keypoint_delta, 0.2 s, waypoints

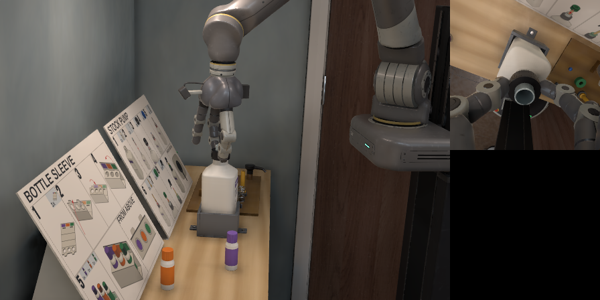R -1 368 1346, -1 100 3, -30 -3 95, 36, tips 0 -31 175, 30 100 175, 0 28 177, -30 98 176. Camera 575, 1 27 96, 100 -3 0

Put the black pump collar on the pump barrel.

R497501502465500520547501481t500529489i500500500m500457480r500500500
